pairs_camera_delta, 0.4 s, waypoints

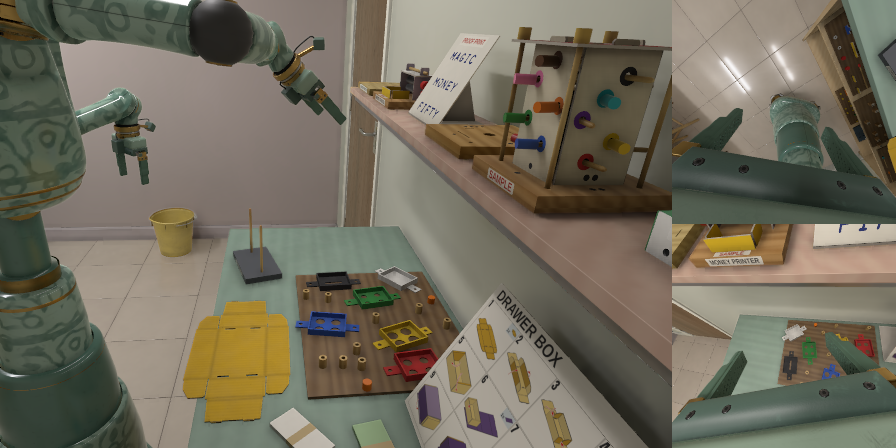R -18 -256 1070, 61 55 58, 44 37 -82, 110. L -603 -144 1376, -4 92 40, 78 28 -56, 110. Base. Camera 1482, 4 -92 -40

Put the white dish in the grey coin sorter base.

R: position x=+0 y=+0 z=+1 | L: position x=+0 y=+0 z=+1 | base forward=+9 left=-51 turn_left=+10.0
